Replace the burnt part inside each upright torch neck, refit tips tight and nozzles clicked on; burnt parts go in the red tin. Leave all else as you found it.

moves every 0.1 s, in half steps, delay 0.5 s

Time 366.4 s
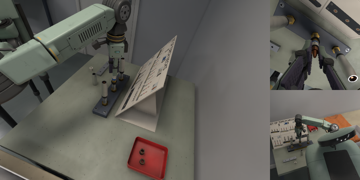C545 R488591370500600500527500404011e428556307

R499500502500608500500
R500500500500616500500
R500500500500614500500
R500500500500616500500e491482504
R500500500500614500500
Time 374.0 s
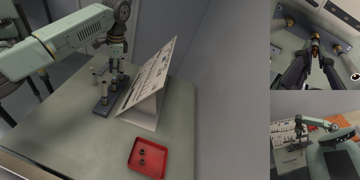C545 R488591370500600500520500402012e427554307

R499500502500584500500e482466503
R499500502500608500500
R500500500500614500500
R500500500502612501500e491482504
R500500500500612500500e495490503
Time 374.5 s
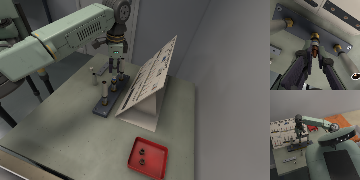C545 R488591370500600500509500400010e426553307

R500500500500612500500e502504499
R500500500500614500500
R500500500500612500500e502504499
R500500500500612500500e502506499
R500500500500612500500e505512497
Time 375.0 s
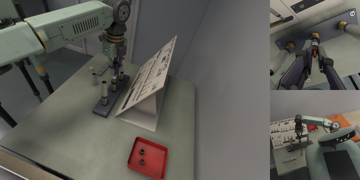C545 R487591370500600500416500446010e423545308

R500500500500614500500e498498499
R500500500500612500500e500502500
R500500500500612500500e498496501
R500500500500612500500e500502500
R501500498500616500500e498496499
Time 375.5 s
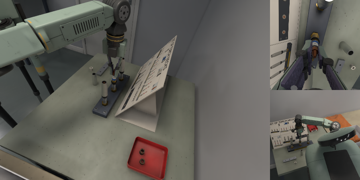C545 R487591370500600500405500533010e423546308

R501500498500612500500e501502498
R501500498500612500500e498496499
R500500500500614500500e500502500
R500500500500612500500e498496501
R498500499500610500500e500502500
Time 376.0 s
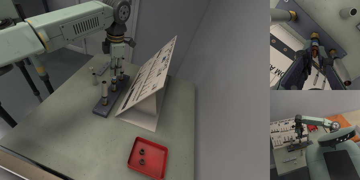C545 R488591370500600500477500597010e423545308

R498500499500612500500e498496499
R498500499500614500500e501502498
R498500499500614500500e498498499
R498500499502614501500e500502500
R498500499502606501500e495490503
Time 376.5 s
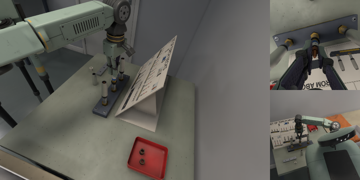C545 R488591370500600500569500572010e423545309

R498500499500570500500
hold
hold
hold
R498500499500500500510
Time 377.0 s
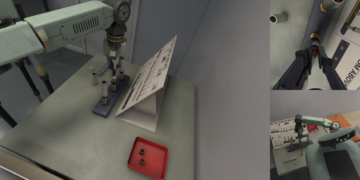C545 R488591370500600500598500482010e422544309

hold
R500500500
hold
R501500502500474500500
R499500502500432500500
R500500500500398500500e519542491
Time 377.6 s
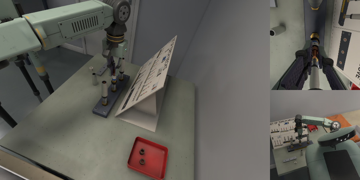C545 R487591369500600500595500469017e422543309

R500500500500388500500
R500500500500388500500
R500500500500388500500
R500500500500388500500e508512500
R500500500498388499500
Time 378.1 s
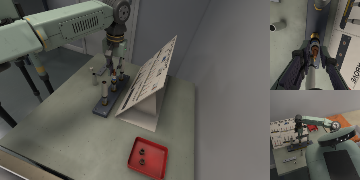C545 R487591370500600500599500510021e424547308

R500500500498386499500e499496502
R500502500500388500500e500502500
R500500500500386500500e496490501
R500498500500386500500e500498500
R500500500500384500500e500500500
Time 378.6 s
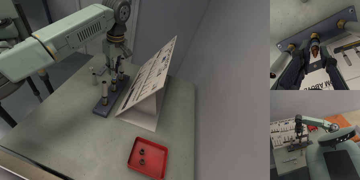C545 R488591370500600500545500589021e427554307

R500500500500388500500e500502500
R500500500500390500500
R500500500500388500500e498498499
R500502500500388500500e498498499
R500500500500388500500e496490501
